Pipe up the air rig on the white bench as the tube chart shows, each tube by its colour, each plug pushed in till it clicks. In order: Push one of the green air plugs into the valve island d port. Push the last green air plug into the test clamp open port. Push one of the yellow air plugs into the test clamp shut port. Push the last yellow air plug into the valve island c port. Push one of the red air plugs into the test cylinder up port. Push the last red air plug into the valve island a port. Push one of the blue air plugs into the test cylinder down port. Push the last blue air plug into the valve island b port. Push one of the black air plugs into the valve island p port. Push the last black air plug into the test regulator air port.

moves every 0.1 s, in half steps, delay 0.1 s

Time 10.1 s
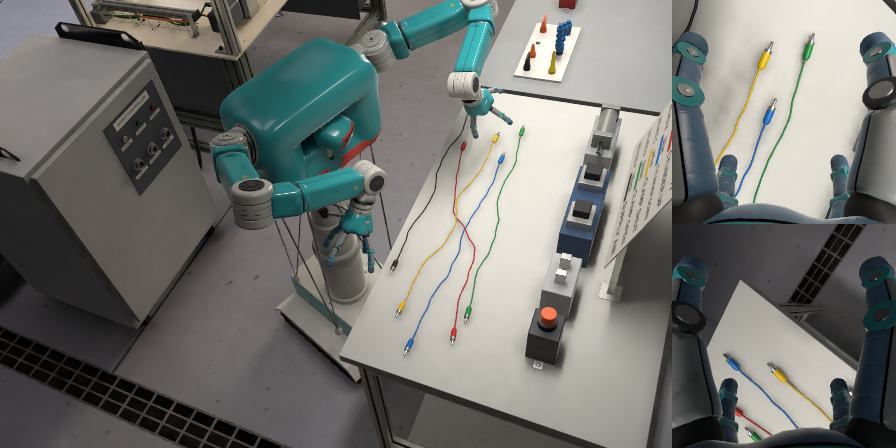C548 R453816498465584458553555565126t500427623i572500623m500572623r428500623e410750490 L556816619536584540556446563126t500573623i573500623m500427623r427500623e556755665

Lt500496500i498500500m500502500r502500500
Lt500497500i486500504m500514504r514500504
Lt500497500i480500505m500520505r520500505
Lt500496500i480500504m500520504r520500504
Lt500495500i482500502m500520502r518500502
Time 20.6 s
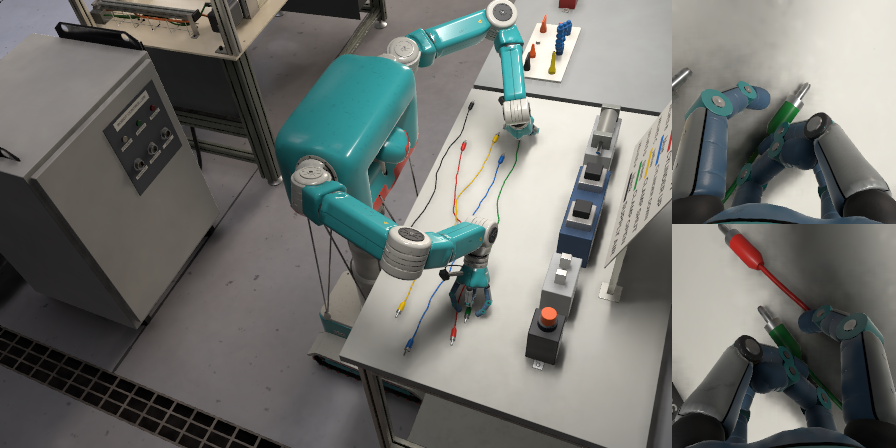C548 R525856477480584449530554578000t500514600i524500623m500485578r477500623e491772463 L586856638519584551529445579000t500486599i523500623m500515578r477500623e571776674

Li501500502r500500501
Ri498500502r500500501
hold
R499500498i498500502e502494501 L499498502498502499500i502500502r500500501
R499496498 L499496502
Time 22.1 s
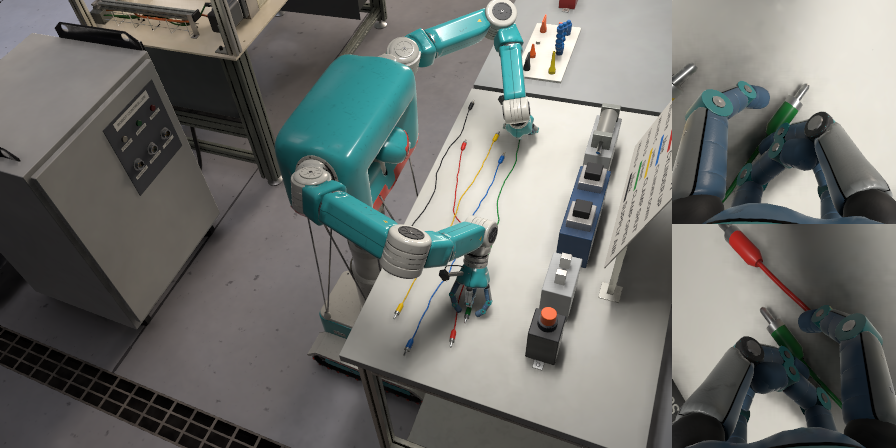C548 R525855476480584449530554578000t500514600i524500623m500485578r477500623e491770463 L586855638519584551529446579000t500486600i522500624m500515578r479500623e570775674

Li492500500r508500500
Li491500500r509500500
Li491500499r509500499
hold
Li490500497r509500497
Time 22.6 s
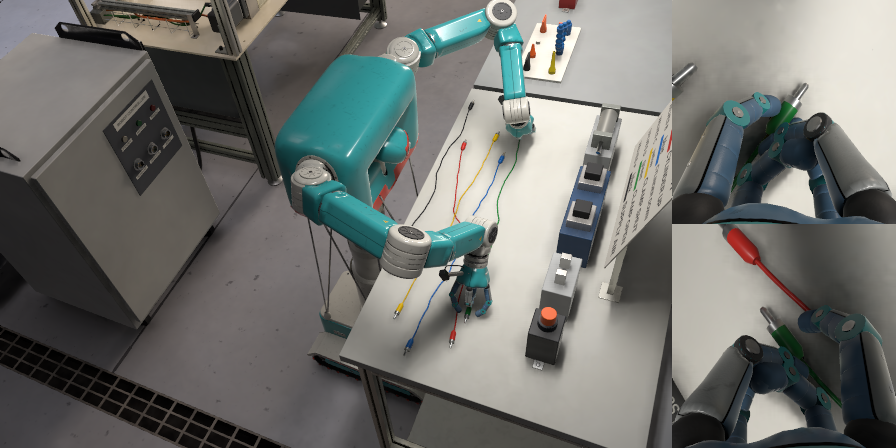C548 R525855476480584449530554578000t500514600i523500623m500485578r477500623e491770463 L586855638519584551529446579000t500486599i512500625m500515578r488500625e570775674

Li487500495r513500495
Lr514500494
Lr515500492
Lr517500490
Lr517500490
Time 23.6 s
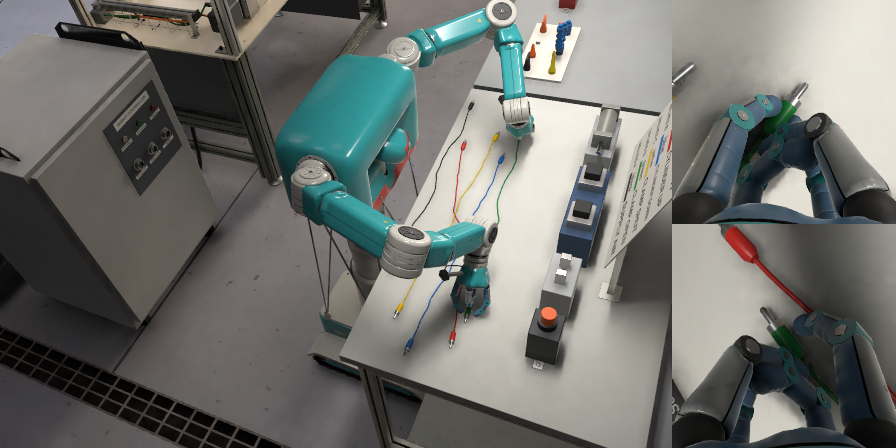C548 R525855476480584449530554578000t500514600i517500625m500485578r483500624e491770463 L586855638519584551529446579000t500485599i512500626m500515578r490500625e570775674

Ri492500500r509500499
Ri490500498
Ri489500497r509500498
Ri487500495r512500496
Rr513500495
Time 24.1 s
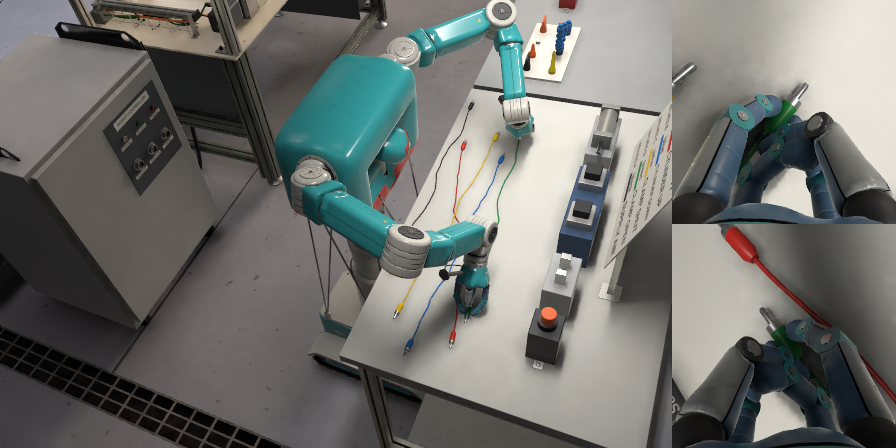C548 R525855476480584449530554578000t500514599i511500626m500485578r488500625e491770463 L586855638519584551529446579000t500486600i512500626m500515578r490500625e570775674

Rr513500494
Ri487500494
hold
Li496500497r504500497
Li489500494r511500493
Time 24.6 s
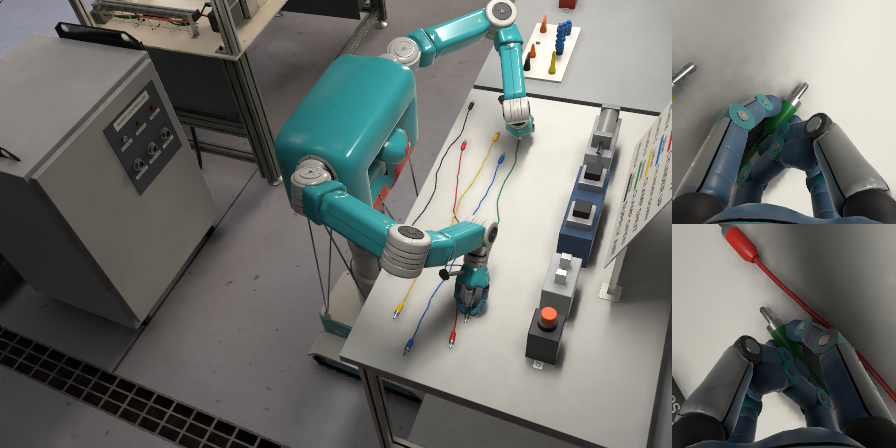C548 R525855476480584449530554578000t500514599i511500626m500485578r489500626e491770463 L586855638519584551529446579000t500485599i512500626m500515578r490500625e570775674

hold
Li490500495
L500498500r511500494
hold
hold
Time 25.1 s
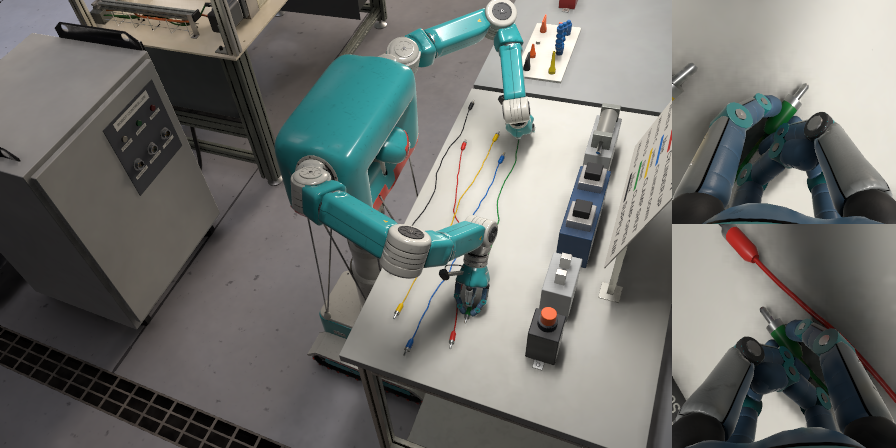C548 R525855476480584449530554578000t500514599i511500626m500485578r489500626e491770463 L586855638519584551529446579000t500486600i512500625m500515577r490500624e571775674

hold
hold
hold
Ri492500495r509500495
Ri490500494r511500494
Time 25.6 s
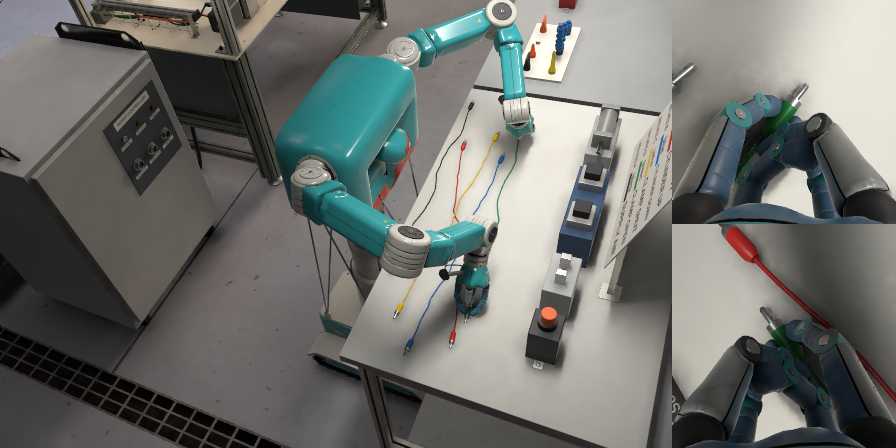C548 R525855476480584449530554578000t500514599i511500626m500485578r489500626e491770463 L586855638519584551529446579000t500485599i512500625m500515578r490500624e570775674

hold
Rr510500495
Ri490500495
hold
hold
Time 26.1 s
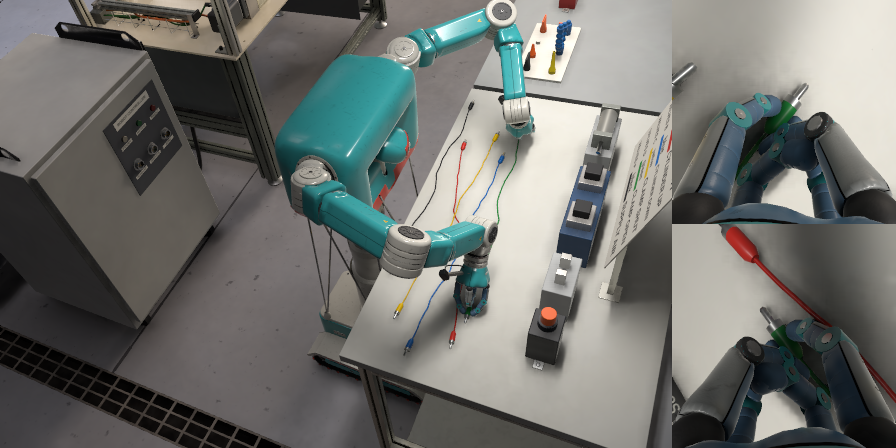C548 R525855476480584449530554578000t500515599i512500625m500485578r489500625e491770463 L586855638519584551529446579000t500486600i512500625m500515577r490500624e570775674

hold
hold
R498486499 L498484499
R500470500500498500500e496494499 L499468498500502500500e500478500
R507448504501490498500e492466498 L498446480500508500500
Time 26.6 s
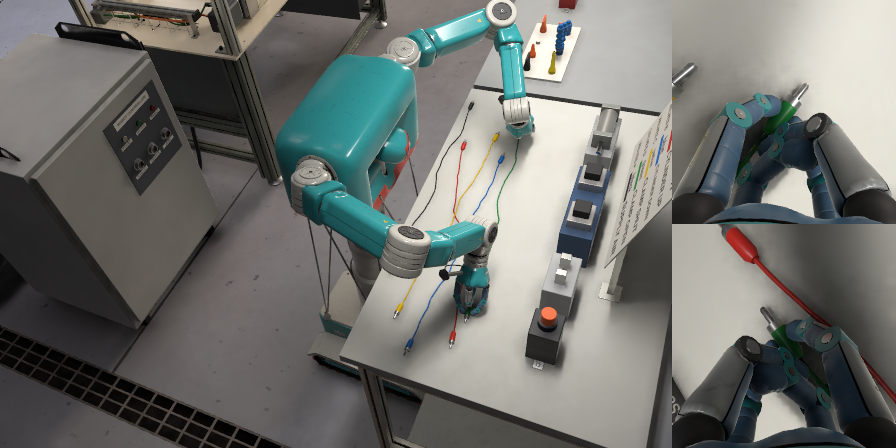C548 R525853476480584449530554578000t500514599i512500625m500485578r489500625e490769462 L586853638519584551530446579000t500485599i512500625m500515578r490500624e570773674

R514434510501482498500 L493434460500516500500
R521430515498474499500 L490430438501526498500
R524440518498468501500 L488436423502532499500
R528456517499466502500 L488452415502536501500
R528468517500466500500 L490468411500536500500
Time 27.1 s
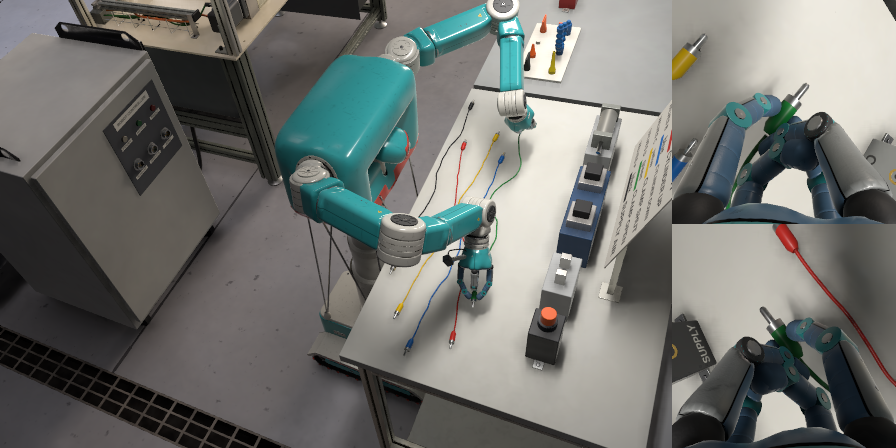C548 R530838479492584446512555583000t500515599i512500625m500485578r489500625e489759464 L584837623530584546545445570000t500486600i512500625m500515577r490500624e574767664

R528478519500466500500 L490480411500536500500
R528484519500466500500 L488488410500538500500
R528488517500464500500 L488492410500538500500
R528492517500464500500 L490492411498538499500
R528494517500466500500 L490492411498538499500
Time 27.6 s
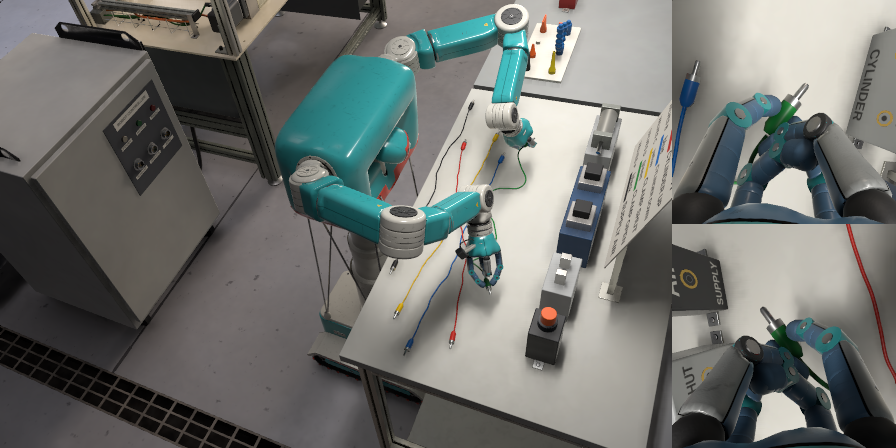C548 R539834484510584446485554583000t500514599i512500625m500485578r489500625e490756465 L582834598543584533567445550000t500485599i513500625m500515577r490500624e576767645

R528494519501466498500 L488494410500538500500e498494432
R528496519501464498500 L488496410500536500500
R526498518500464500500 L488496410500536500500
R523500520500466500500 L487498412500538500500
R520502523500466500500 L486500410499538498500
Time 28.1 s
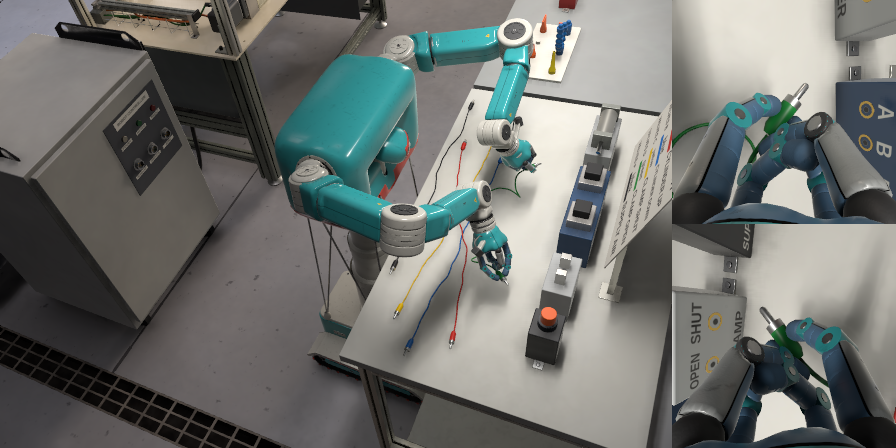C548 R547834489527584453459554573000t500515599i512500625m500485578r489500625e491756466 L580834573552584516581446524000t500486600i513500625m500515577r490500624e575767627

R518504524500466500500e501496502 L478504408498538499500
R518506524500464500500 L470506407500538500500
R520508525498464499500 L463510407500536500500
R520512523500466500500 L462512407500536500500
R521514521500466500500 L475516411498536499500
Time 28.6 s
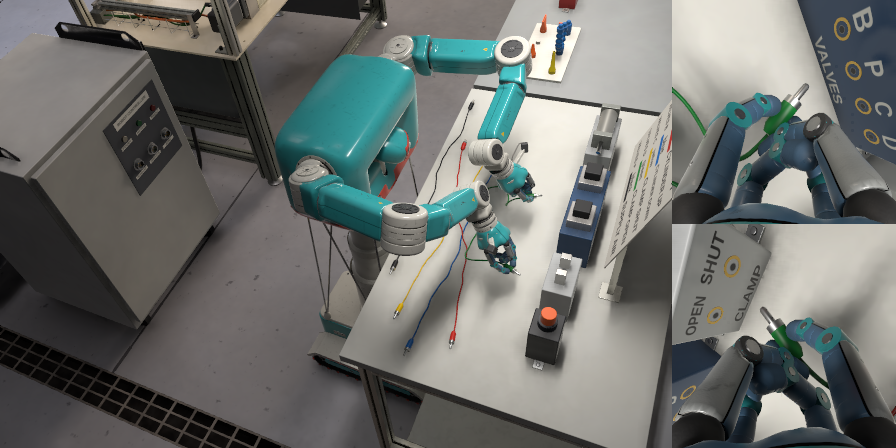C548 R553837495541584463437555556000t500514599i512500625m500485577r489500625e491757466 L573837547554584497584446495000t500485599i513500625m500515577r490500624e570770610

R524514516501468498500 L492518418498536499500
R531514507501472498500 L510516434500530500500
R534512498500478500500 L522514450500526500500
R527508494500484500500 L521510467498518499500
R518504495500490500500 L515504479498512499500
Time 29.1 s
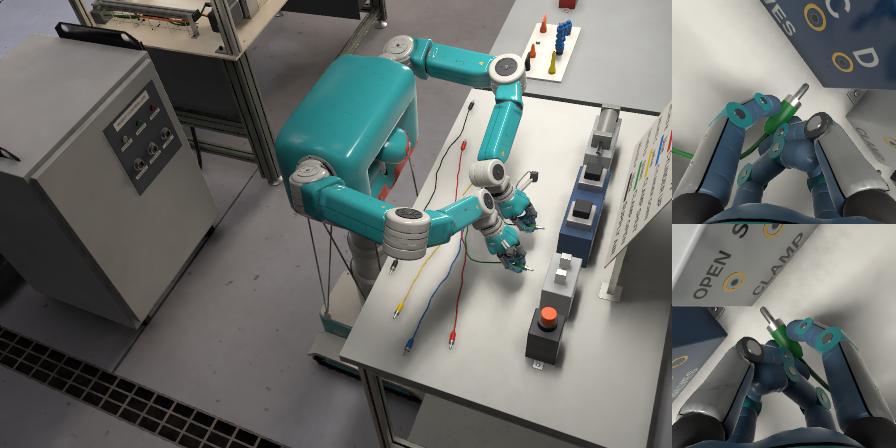C548 R562841498549584475425555538000t500515599i512500625m500485577r489500625e492760466 L574842528551584482579446472000t500486600i513500625m500515577r490500624e566774603

R509500499
L501498498
hold
hold
R502496499500498500500 L504496499
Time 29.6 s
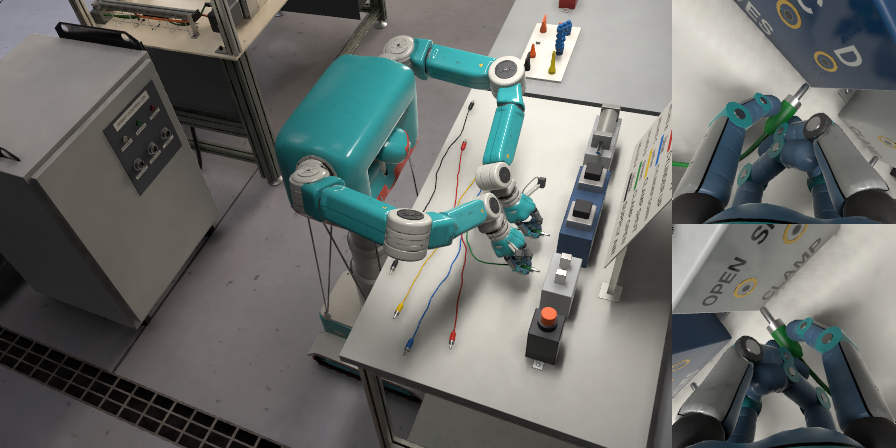C548 R564842497549584477424555536000t500514599i512500625m500485577r489500625e492761466 L576842526551584480578446469000t500485599i513500625m500515577r490500624e566775603

R510494495 L512494495501500502500
R515494492501498502500 L519494493503500505500
R515494492 L519494491503500505500
R512494495 L514496494
R509496497 L510496495
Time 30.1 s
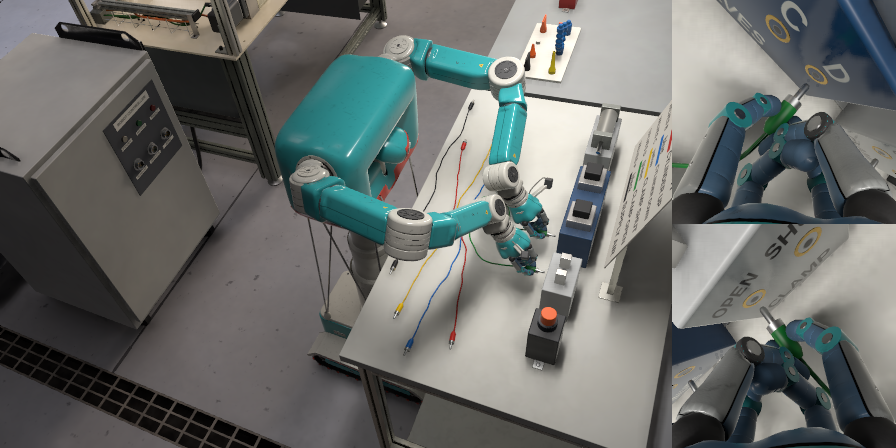C548 R567842495549585478423553535000t500515599i512500625m500485577r489500625e493761467 L580842524548586481580448468000t500486600i513500625m500515577r490500624e566775602

R507496496 L507496496
R507498496 L507498496
R507498498 L507498496
R507496498 L507496498
L504496499
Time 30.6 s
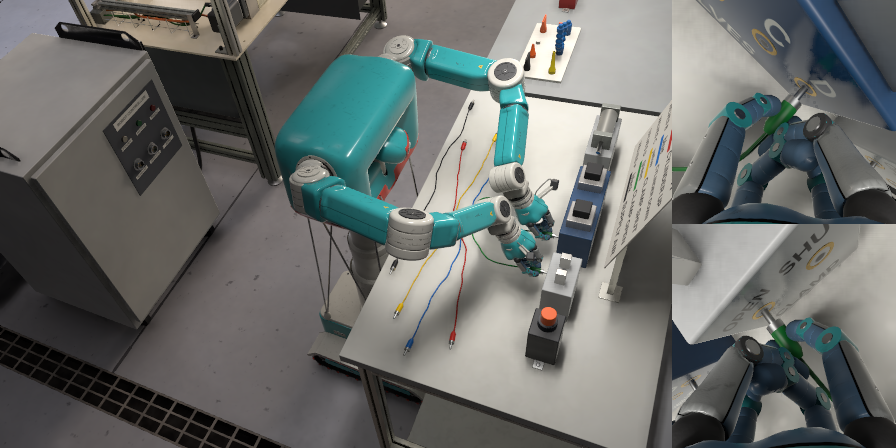C548 R569842495549585478423553535000t500514599i512500625m500485577r489500625e494761467 L582842523548586481580449468000t500485599i513500625m500515577r491500624e565775602

hold
hold
L500498500500500500500
hold
R503498497 L504498499
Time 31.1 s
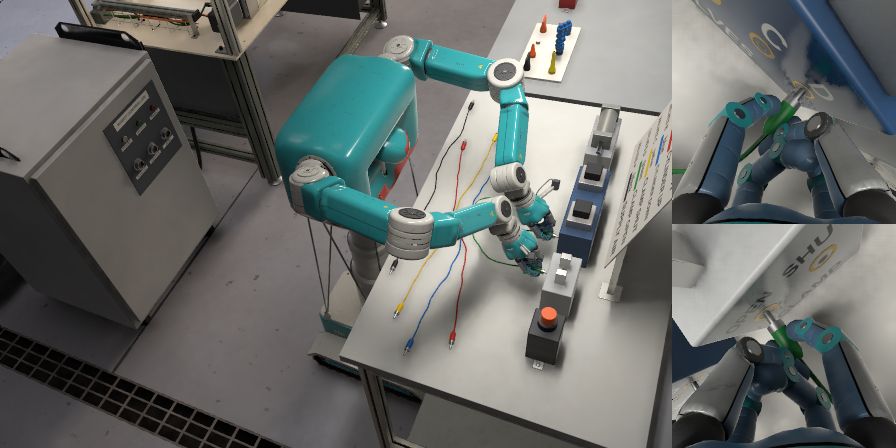C548 R570842495549585478423553535000t500515599i512500625m500485577r489500625e494761467 L582842523548586481580449468000t500485600i513500626m500515577r491500623e565776602

R506498495 L507498498
R507498496 L507498496
R507498496 L509498497
R506498495
hold
